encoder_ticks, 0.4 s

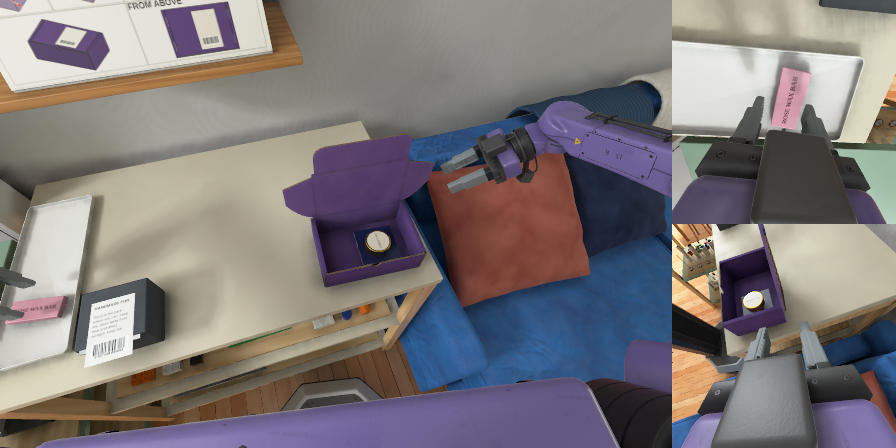R joints 108 62 48 76 9 -83 -81, 538 -302 917, 1 82 -57, 100 -1 0, 44. L joints 59 94 103 82 -47 -89 -75, 389 591 835, 2 -21 -98, -100 -8 0, 55. Torso joints 718. Base. Head -6 57. Camera 120 -7 1420, 54 -6 -84, -11 -99 0
3273,2749,2591,2918,2151,1106,1124,44,2725,3121,3217,2986,1517,1034,1192,55,718,0,0,2048,1979,2697

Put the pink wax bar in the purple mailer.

3273,2749,2591,2918,2151,1106,1124,44,2706,3119,3173,2998,1498,1111,1145,55,718,0,0,2048,1978,2696
